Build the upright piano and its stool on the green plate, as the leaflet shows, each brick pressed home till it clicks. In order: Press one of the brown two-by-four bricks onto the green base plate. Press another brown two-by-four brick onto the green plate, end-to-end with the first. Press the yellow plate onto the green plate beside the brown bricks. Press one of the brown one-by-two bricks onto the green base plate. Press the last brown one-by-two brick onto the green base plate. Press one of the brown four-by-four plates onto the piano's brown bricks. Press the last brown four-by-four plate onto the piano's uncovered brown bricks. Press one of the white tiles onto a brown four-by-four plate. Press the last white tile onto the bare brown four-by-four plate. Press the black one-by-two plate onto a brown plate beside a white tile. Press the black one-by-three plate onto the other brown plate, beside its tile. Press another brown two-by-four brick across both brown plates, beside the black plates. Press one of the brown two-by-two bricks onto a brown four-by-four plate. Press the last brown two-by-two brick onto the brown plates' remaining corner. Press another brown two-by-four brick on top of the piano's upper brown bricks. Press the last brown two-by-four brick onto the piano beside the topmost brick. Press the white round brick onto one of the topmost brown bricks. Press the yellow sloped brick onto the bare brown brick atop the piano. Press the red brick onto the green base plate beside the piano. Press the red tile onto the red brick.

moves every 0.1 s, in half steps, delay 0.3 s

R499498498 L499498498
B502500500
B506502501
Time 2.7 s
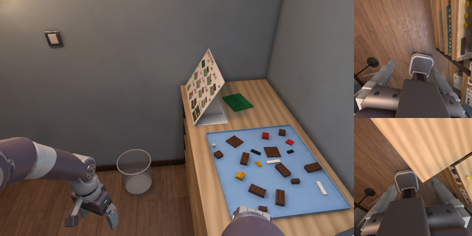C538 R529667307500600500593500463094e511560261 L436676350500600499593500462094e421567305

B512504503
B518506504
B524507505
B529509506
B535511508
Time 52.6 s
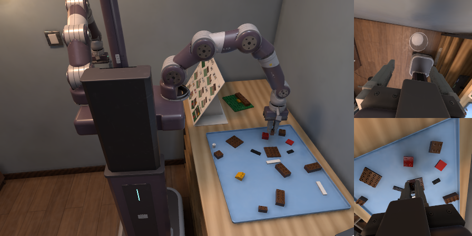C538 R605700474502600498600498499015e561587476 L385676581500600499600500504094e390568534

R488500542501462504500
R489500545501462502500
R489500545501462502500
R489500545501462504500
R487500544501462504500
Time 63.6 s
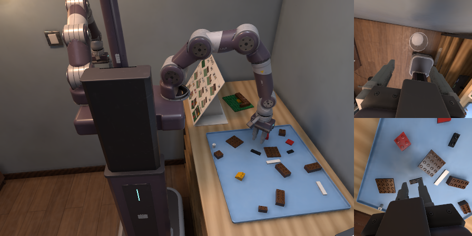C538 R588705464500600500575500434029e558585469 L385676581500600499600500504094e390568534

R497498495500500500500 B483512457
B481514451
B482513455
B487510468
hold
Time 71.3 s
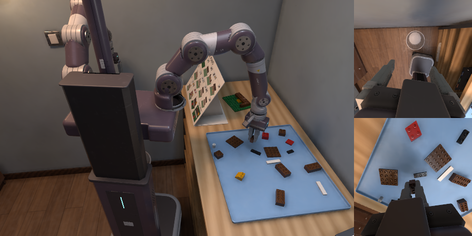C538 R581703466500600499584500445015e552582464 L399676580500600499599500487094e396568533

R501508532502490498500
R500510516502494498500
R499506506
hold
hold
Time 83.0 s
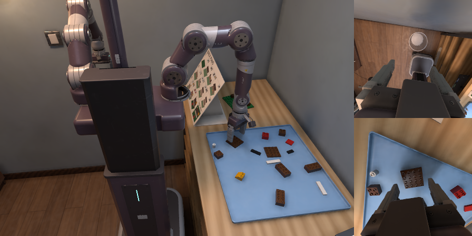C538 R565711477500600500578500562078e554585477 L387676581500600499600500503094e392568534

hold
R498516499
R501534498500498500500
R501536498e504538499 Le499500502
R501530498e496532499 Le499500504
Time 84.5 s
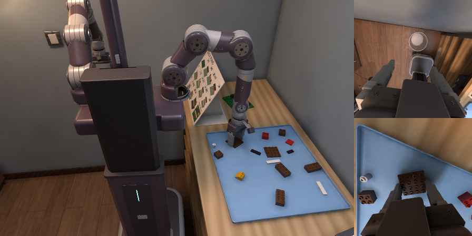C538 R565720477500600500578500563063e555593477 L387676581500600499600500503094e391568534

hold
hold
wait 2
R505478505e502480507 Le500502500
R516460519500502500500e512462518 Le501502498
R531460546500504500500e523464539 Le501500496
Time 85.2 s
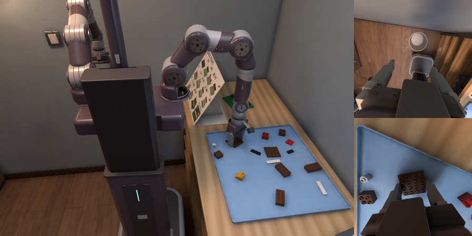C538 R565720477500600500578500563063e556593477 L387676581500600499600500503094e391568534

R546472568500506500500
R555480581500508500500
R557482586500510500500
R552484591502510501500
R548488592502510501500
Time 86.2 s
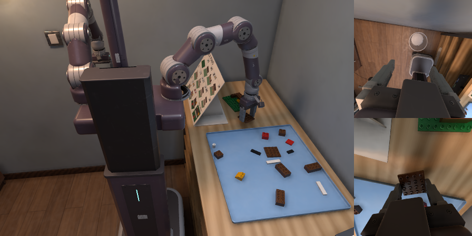C538 R586709514500600499586500552063e558588502 L387676581500600499600500503094e392568534

R510496602502514499500
R507498595502512499500
R505500588502510501500
R503500571500510500500
R504500555501508498500
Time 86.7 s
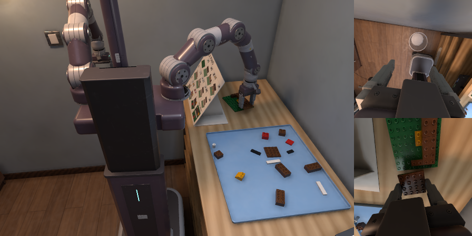C538 R590708542500600499591500541063e555594518 L387676581500600499600500503094e391568534

R502504538
R501510521502502501500
R499512510
R499510502
R499504498501500498500
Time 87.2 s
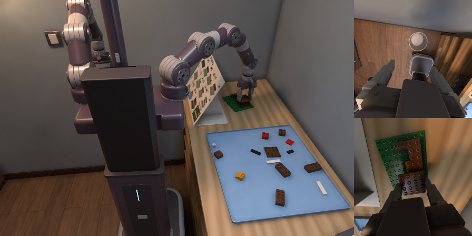C538 R591709558500600499594500535063e553602527 L387676581500600499600500503094e392568534

hold
hold
hold
R498502499
R496506499498502499500
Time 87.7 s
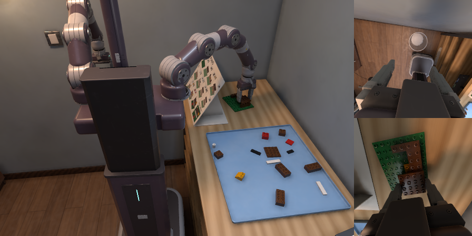C538 R591711559501600499594500535063e553604528 L387676581500600499600500503094e391568534

R497506497
R499506498
R499512498
R499516498499500502500
R497524497
R497530497
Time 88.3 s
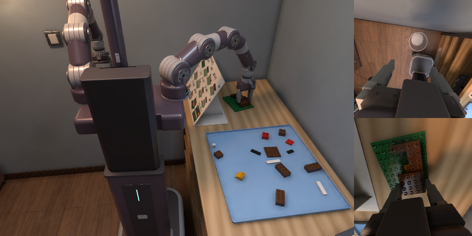C538 R591713559501600498594500534063e553606528 L387676581500600499600500503094e392568534

R497530497
hold
hold
R497512497
R499500498500500500510
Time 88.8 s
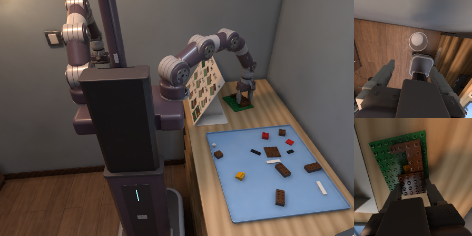C538 R591714559501600498594500534063e554609529 L386676581500600499600500503094e392568534

R499496498500500500508
R499492498
R497482497
R499474498
R506478502502500501500
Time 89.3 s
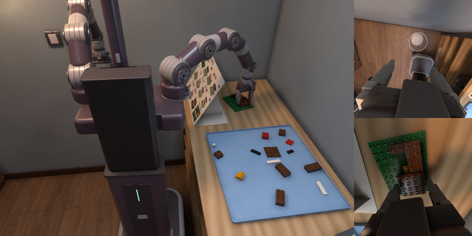C538 R591715559500600498594500534071e553608529 L387676581500600499600500503094e392568534

R514488504504500501500
R510496501
hold
hold
R496498499500498500460
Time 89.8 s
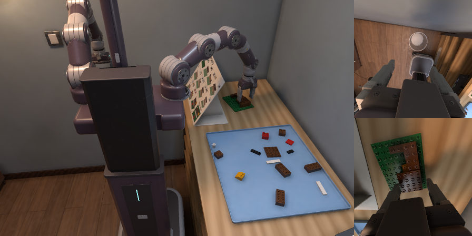C538 R593711560500600500594500534071e554605528 L387676581500600499600500503094e392568534

R498498499500498500460
R499498498500500500460
R499498498500502500481
hold
hold
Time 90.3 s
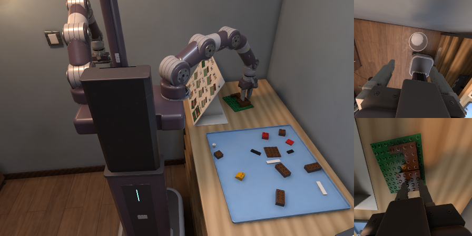C538 R593711560500600500594500535031e554606528 L387676581500600499600500503094e391568534

hold
R499500498
R499506498
R498514499
R498518499
R496526499
R497534497
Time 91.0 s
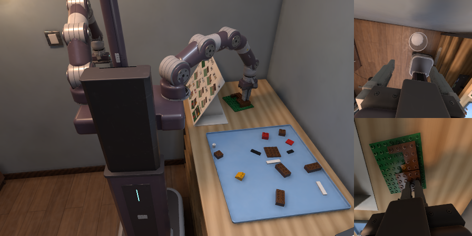C538 R593712559500600500594500534012e554607528 L387676581500600499600500503094e391568534

R497534497
hold
hold
hold
R497514497
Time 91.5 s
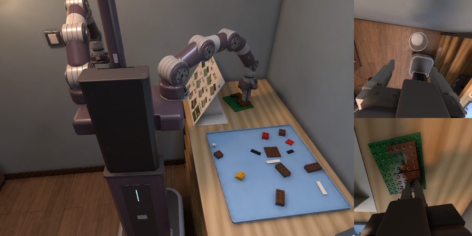C538 R594712560501600500594499534012e554609528 L386676581501600500600500503094e392568534

R497496495
R499478481
R502464461502502501500
R502466430502506501500
R507474406500508500530
R512486395498508499500
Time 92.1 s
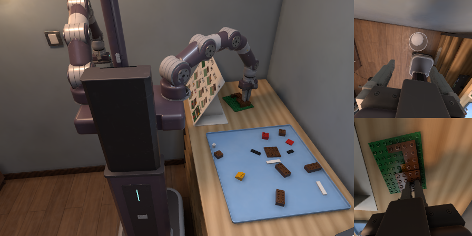C538 R594711559500600500594500534012e554605527 L387676582500600499600500503094e392568534

R512492395498510499540
R512494394498512499530
R510496393500512500517
R510498393500512500500
R511498391498512499500
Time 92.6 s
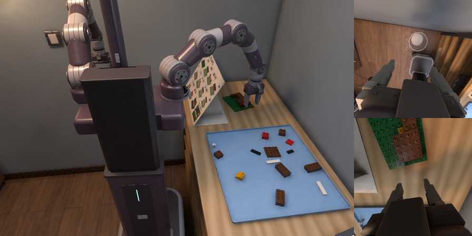C538 R597706535500600501596500527061e558594514 L387676581500600499600500503094e392568534

R510500393498512501500
R510502395498512501500
R510502395498512499500
R512502394498512499500
R512504394498512499500
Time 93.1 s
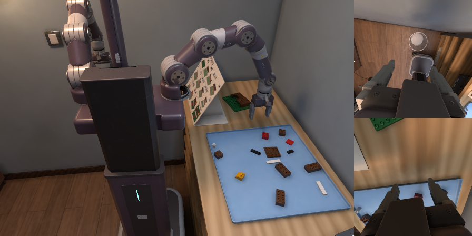C538 R600705506500600501599500516078e562591496 L387676581500600499600500503094e391568534

R511506397498510499500
R509508405498508499500
R508510415500506500500
R508510432500506500500
R506510448498504499500
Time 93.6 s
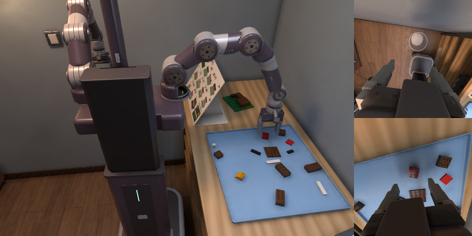C538 R604707478500600501600500505078e564592478 L387676581500600499600500503094e391568534

R504512464
R501514480498502499500
R501508490
hold
hold
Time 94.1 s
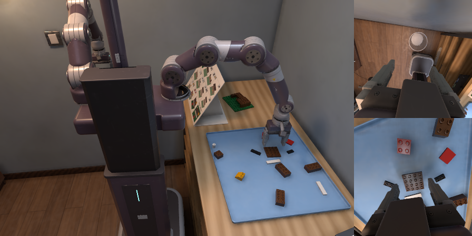C538 R606710461499600501600501501078e565597467 L387676581500600499600500503094e391568534

hold
hold
hold
R499498502
hold
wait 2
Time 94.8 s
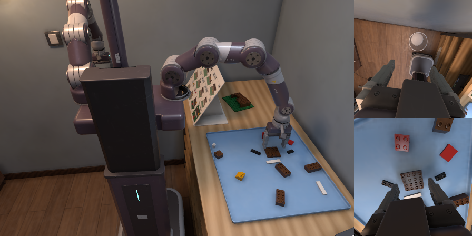C538 R606712460500600500600500500078e565598467 L387676581500600499600500503094e391568534

R494516498501498498500
R492532498501496498500
R494536498
R498532499
R498518499500500500500
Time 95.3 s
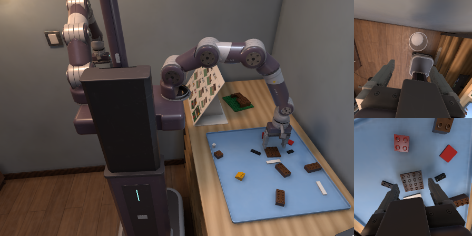C538 R606713460500600500600500501078e566599467 L387676581500600499600500503094e391568534

hold
hold
R498498499500500500460
R498498499500500500460
R498498499500500500460
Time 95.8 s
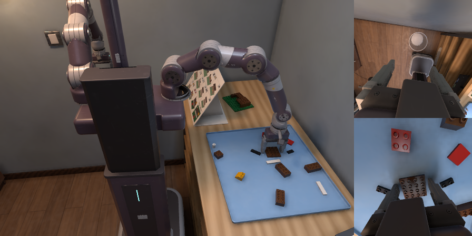C538 R605720460500600500600500502078e567605466 L387676581500600499600500503094e391568534

R499498498500500500490
R499498498500500500490
R498498499500500500490
hold
hold
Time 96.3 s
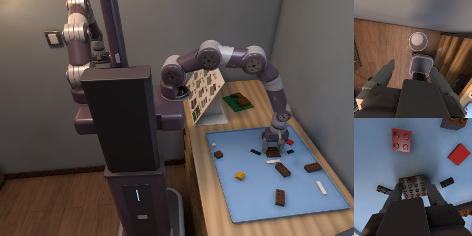C538 R605720460500600500600500502063e567605466 L387676581500600499600500503094e391568534

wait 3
R497472510
R495450526500498500500
R489446555500494500500
R483456587500492500500
R480466602500492500500
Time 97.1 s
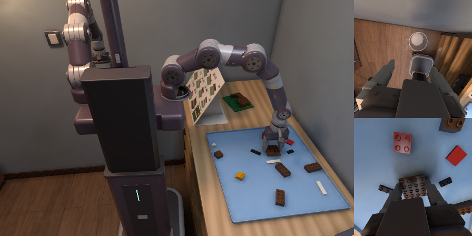C538 R605716462500600500600500502063e567603467 L387676581500600499600500503094e391568534

R479476606502492501500
R481482609502492501500
R479486608501492502500
R479488608502490501500
R478490610502490501500
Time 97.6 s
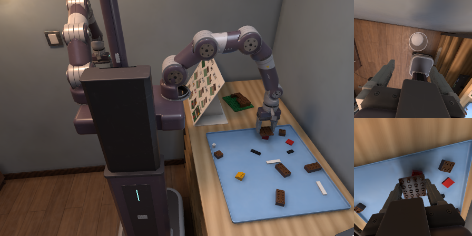C538 R601707487501600499600499509063e563591482 L387676581500600499600500503094e391568534

R478492610502490501500
R480494611502490501500
R480496611502488501500
R480496611502488501500
R481498609502490501500
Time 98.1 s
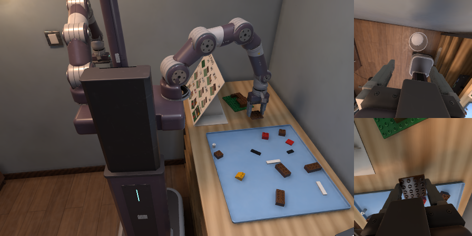C538 R595705517500600499598500518063e559589502 L387676581500600499600500503094e391568534

R481498609502490501500
R481500609502492499500
R478502610502492499500
R480504602502492501500
R483504593502494501500
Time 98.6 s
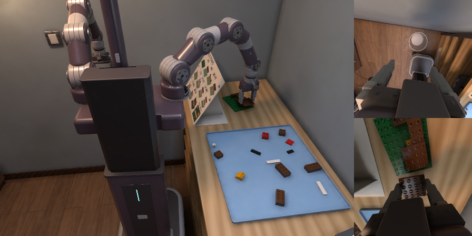C538 R590705547500600499596501527063e554594519 L387676581500600499600500503094e391568534

R485506577502494499500
R488508561
R491512541502498501500
R496514524502498501500
R497514510
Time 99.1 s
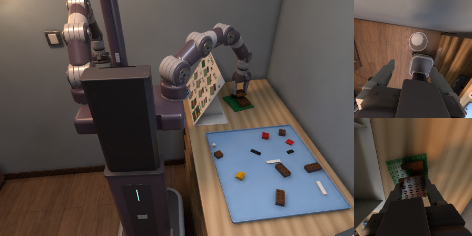C538 R586706572500600499594500533063e548604533 L387676581500600499600500503094e392568534

R498508501
R498504499
hold
hold
hold
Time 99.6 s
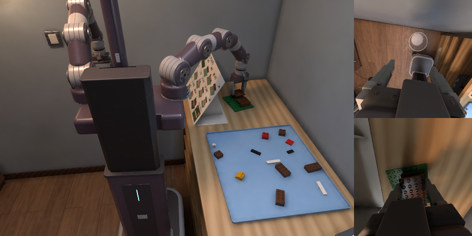C538 R585710577500600499594500534063e547610536 L387676581500600499600500503094e392568533

hold
hold
R499496496
hold
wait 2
R497506497
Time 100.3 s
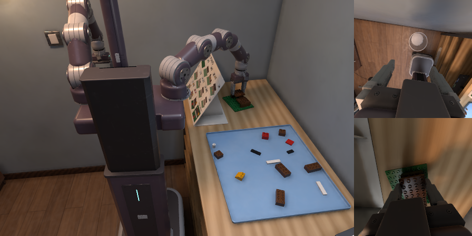C538 R585710576500600499594500534063e547610536 L387676581500600499600500503094e392568534

R497514497
R498514499
R500510500
R499512498
R497516497500500500500
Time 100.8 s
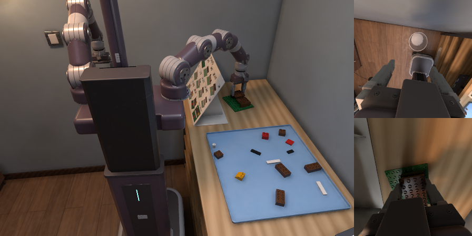C538 R585712576500600499594500534063e547612536 L387676581500600499600500503094e392568534

R497522497
R497530497499500504500
R497530497
hold
R497524495
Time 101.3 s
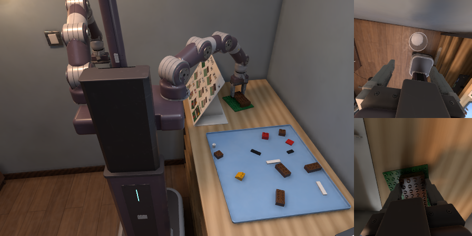C538 R585714576501600500594499534063e548614537 L386676581500600500600500503094e392568534

hold
R497522497
R497510497500500500500
R497500497500500500510
R497496497500500500508
hold
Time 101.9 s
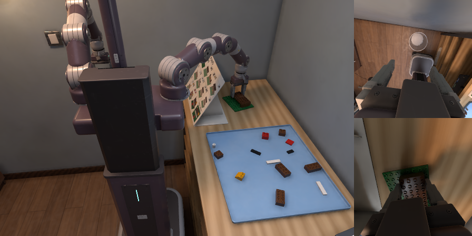C538 R585715577500600500594501534063e548616537 L386676581500600499600500503094e392568534

hold
R497492495
R500478485500504500500
R504464470500510500500
R509460442500518500500
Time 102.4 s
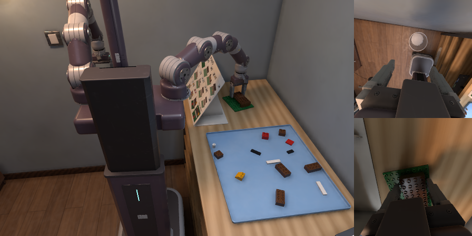C538 R585714576499600500594501534071e548614537 L387676581500600499600500503094e392568533

R512464418500528500503
R512470410500534500500
R511478412498536499503
R512484418498536499500
R513488423498534499500
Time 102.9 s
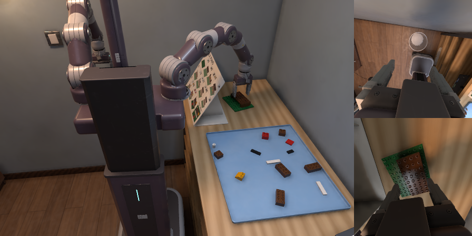C538 R587706563500600501598500518074e550602530 L387676581500600499600500503094e392568534

R512490425498534501500
R511490422499536502500
R511492420500536500500
R512494418498534499500
R511496422498528499500
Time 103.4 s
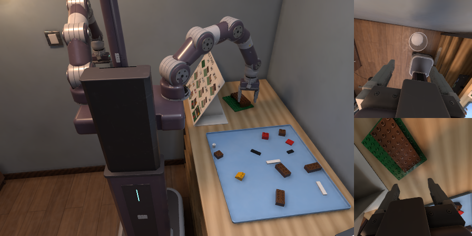C538 R591703541500600500599500485077e553592518 L387676581500600499600500503094e392568534

R511498430500524500500
R507504442500520500500
R506506456498514499500
R504510470498510499500
R500512484
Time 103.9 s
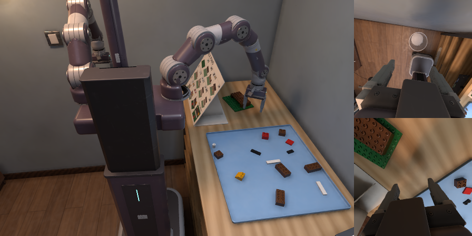C538 R595702521500600501591500458077e557588506 L387676581500600499600500503094e391568534

hold
R499500496
R499498498
hold
hold
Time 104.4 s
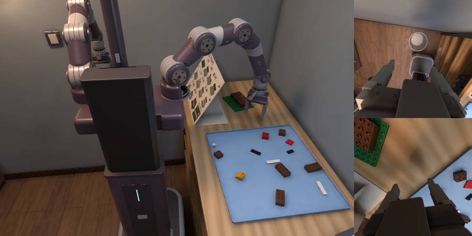C538 R596705516500600500588500452077e559590502 L387676581500600499600500503094e391568534

hold
B497500501
B487499502
B474498504
B461496507
B451495509
B443495510
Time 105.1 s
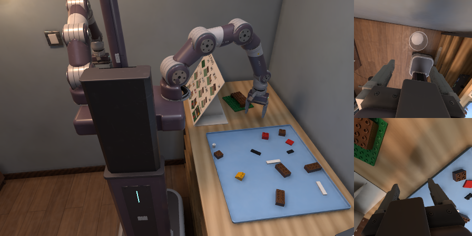C538 R596705514500600499588499453077e559590500 L387677578500600499600500504094e392568531

B439495510
B439494510
B442494510
B448495509
B457496508
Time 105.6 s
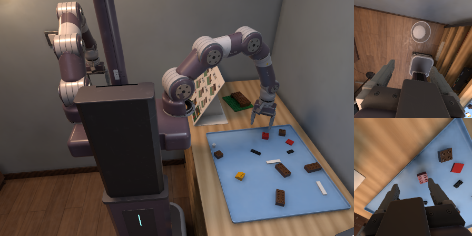C538 R598705488500600500590500456077e561590477 L387676546500600499600500507094e393568502

B468497506
B481498503
hold
hold
hold
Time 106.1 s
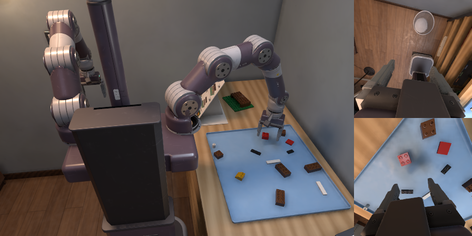C538 R600705469500600501591500458077e564590455 L388676520500600500600500510094e395568475

hold
hold
R510480478501506498500
R521468463501514498500
R535474440501524498500
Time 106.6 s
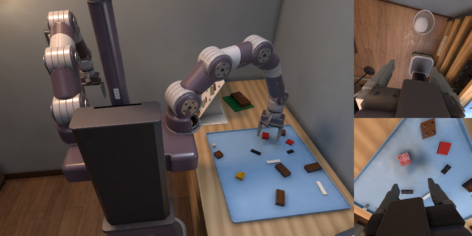C538 R600705470500600500591500458077e565590454 L387676521500600499600500510094e395568473

R546486421501534498500
R550496418501536496500
R549502420499538496500
R545504425499538496500
R541504430502538494500
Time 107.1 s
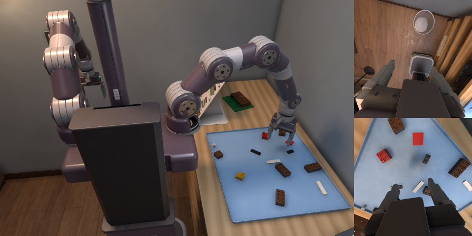C538 R610700455502600501580499440077e567587445 L387676520500600499600500510094e395568473

R541504432502538494500
R540506433502538494500
R542508434502538494500
R543508432501538496500
R544510428501538496500
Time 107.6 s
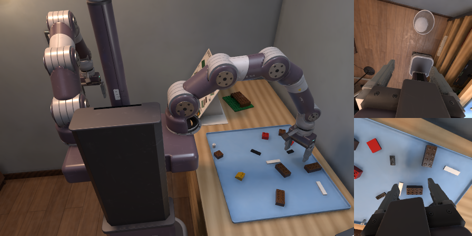C538 R622702436506600501554498416077e572592432 L387676520500600499600500510094e395568473

R544514427502536494500
R544514428502532494500
R541516432502530494500
R534516444501524496500
R525516460501516496500
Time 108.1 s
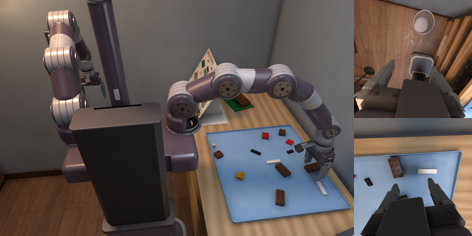C538 R634705417509600501521499402077e576602421 L388676520500600499600500510094e395568473

R515516474501510496500
R509516486501506498500
R502510494
hold
hold
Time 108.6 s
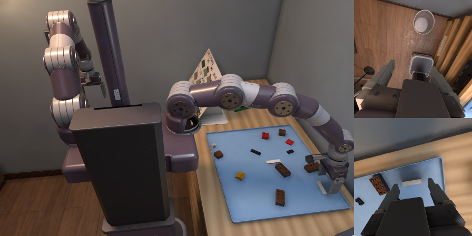C538 R642710405512599501504500400077e578614414 L388676520500600499600500510094e395568473

hold
hold
hold
hold
R499498502
hold
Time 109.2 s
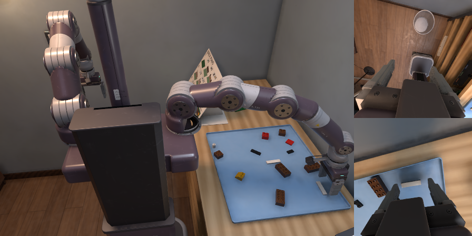C538 R642711405512599500504500400077e578616413 L388676520500600499600500510094e395568473

hold
hold
R494514504
R492530510
R495536509
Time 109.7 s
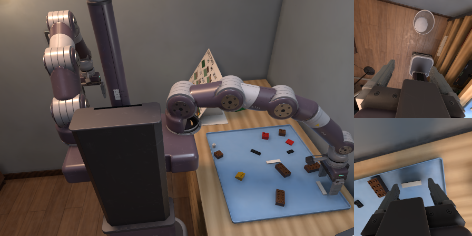C538 R642711405512599500504500400077e578616413 L388676520500600499600500510094e395568473

R497530503
R497518501
R498504499
hold
R498498499500498500460
